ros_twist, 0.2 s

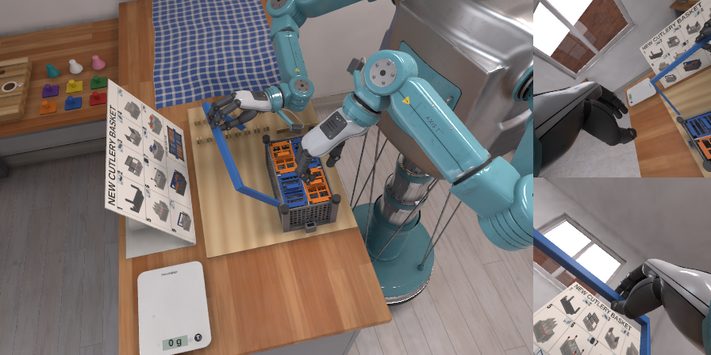R 561 -176 290, 89 -8 -45, 45 -5 89, 10, tips 15 34 124, 21 59 125, 4 59 125. L 460 109 393, 0 0 -100, -100 1 0, 32, tips 15 -23 125, 21 -70 125, 4 -70 125. Base. Camera 731 475 1027, -23 -51 -83, -88 47 -5

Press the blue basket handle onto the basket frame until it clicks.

right_twist: {linear: {x: -0.195, y: 0.107, z: 0.085}, angular: {x: -0.09, y: -0.93, z: 0.18}}
right_gripper: {position: 0.000}
right_thumb: {thumb_x: 0.000, thumb_y: 0.000, thumb_z: 0.000}
right_index: {index_x: 0.000, index_y: 0.000, index_z: 0.000}
right_middle: {middle_x: 0.000, middle_y: 0.000, middle_z: 0.000}
left_twist: {linear: {x: -0.016, y: -0.238, z: -0.005}, angular: {x: 0.01, y: 0.01, z: 0.01}}
left_gripper: {position: 0.032}
left_thumb: {thumb_x: 0.000, thumb_y: 0.000, thumb_z: 0.000}
left_index: {index_x: 0.000, index_y: 0.000, index_z: 0.000}
left_middle: {middle_x: 0.000, middle_y: 0.000, middle_z: 0.000}
cmd_vel: {linear: {x: 0.000, y: 0.000}, angular: {z: 0.00}}
